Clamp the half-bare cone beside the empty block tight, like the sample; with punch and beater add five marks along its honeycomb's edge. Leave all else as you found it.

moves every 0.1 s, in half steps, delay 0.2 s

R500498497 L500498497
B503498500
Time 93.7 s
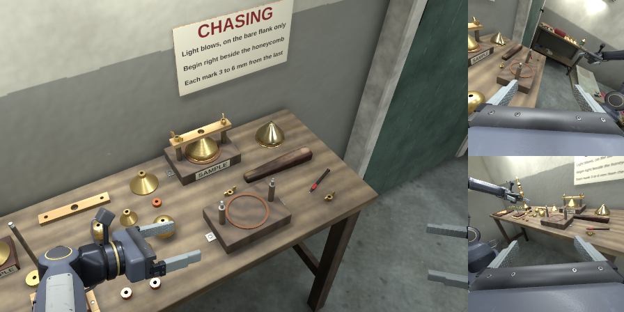C545 R597675360407519530532509594110e620618288 L476671363584527547554466423110e457620272

B512494500
R502500501 L502500501 B525488500
B537483500
B546478500
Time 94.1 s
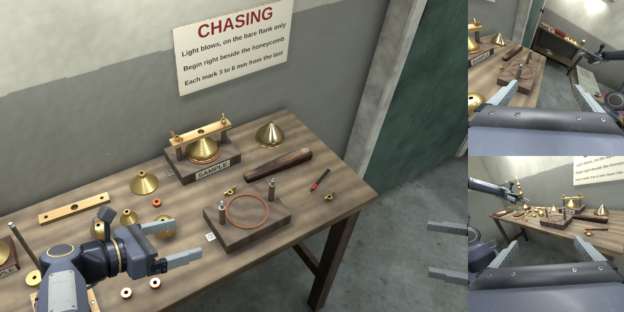C545 R598674363407519530532509594110e620618290 L477671365584527547554467423110e458620274

B550476500
B554474500
B555474500
B554474500
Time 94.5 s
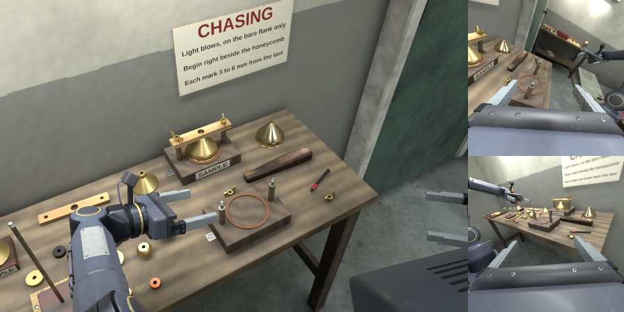C545 R605675385407519530532509594110e627618310 L483671388584527547554466423110e464620294

B549476500
B541480500
B532485500
B521490500
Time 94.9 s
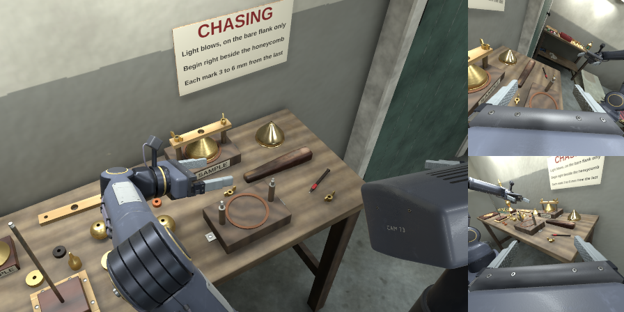C545 R612675409407519530532509594110e634618334 L491671412584527547554466423110e472620319

hold
hold
R498498496
hold
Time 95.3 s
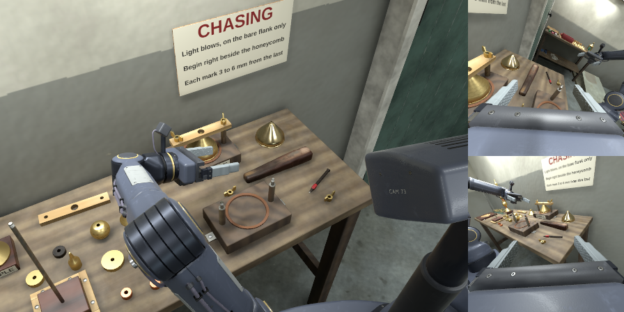C545 R615675417407519530532509594110e637618344 L493671419584527547554466423110e475620329

hold
hold
hold
R491504505505492494500 L456506488491504527488
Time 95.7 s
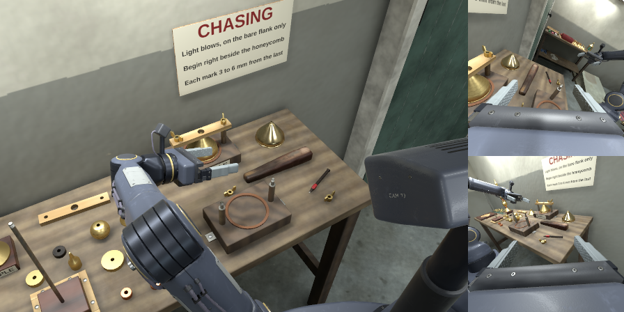C545 R615675417407519530532509594110e637618344 L493671419584527547554466423110e475620329

R477512515510482485500 L410512478481508552476
R462524528517470473500 L389512475479510561500
R450532537523460462500 L389514475479510561469
R444534544528454459500 L386512475477510564500
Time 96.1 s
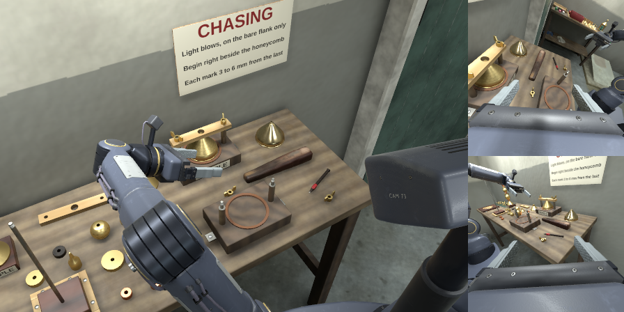C545 R611677419406525523524502597110e638618346 L481673416576550540558473423098e475620328

R444532547531454458500 L385510474477510564486
R444530547533454462500 L388512474478512562500
R444528547533454465500 L389516475478512562493
R444526550536454465500 L392522475477512561500
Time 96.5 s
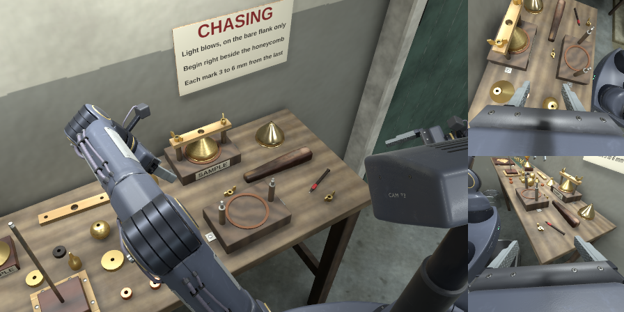C545 R599684429414551499486479597110e641621357 L456676411547585524561489421062e474621332

R442524553539454467500 L392530475474512561500
R439522556538454469500 L398544474471514559500
R439518556538454469500 L406552476468514556500
R435514555539452470500 L412556478469514555500
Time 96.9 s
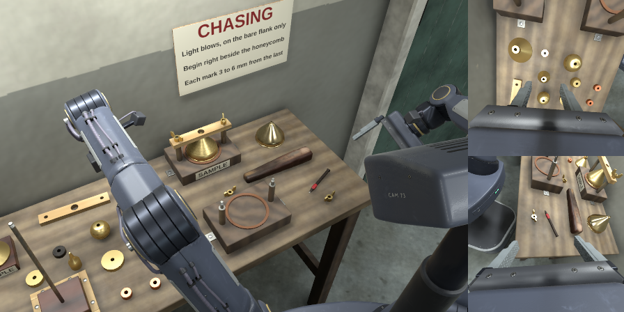C545 R586690441432573488447463576110e639625372 L433682406506600504556500417055e473622337

R431512557541452471500 L421554480471514551500
R429510556541454474500 L443542485478510536500
R425506555543452476500 L463526491486506524500
R423502554543454476500 L484512495493504512500
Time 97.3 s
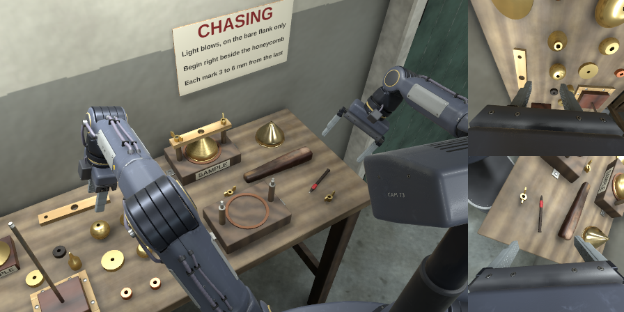C545 R571694454455589492417461539110e629629385 L414693401468593484547501412055e472623343

R418498554543452476500
R416494550543452476500
R413492548544454477500
R409490542545454480500
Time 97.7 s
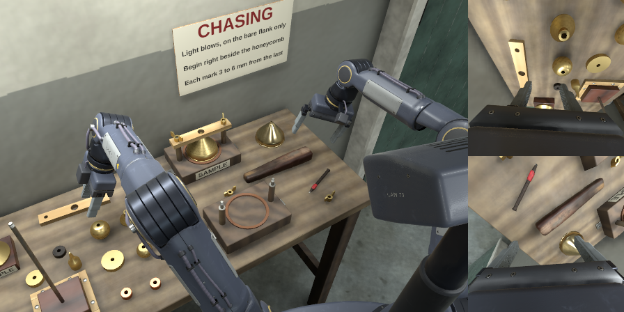C545 R554694466472596508404472495110e614633394 L411696400461590480545500411055e472624346

R414488536541458481500
R435490527530468485500
R458492517520480491500
R484496507511490496500
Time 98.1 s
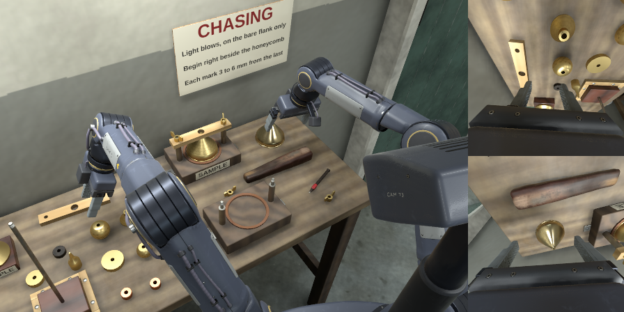C545 R534692475481594530409495458110e598637397 L411696401461590480545500411055e472624346

hold
hold
hold
hold
hold
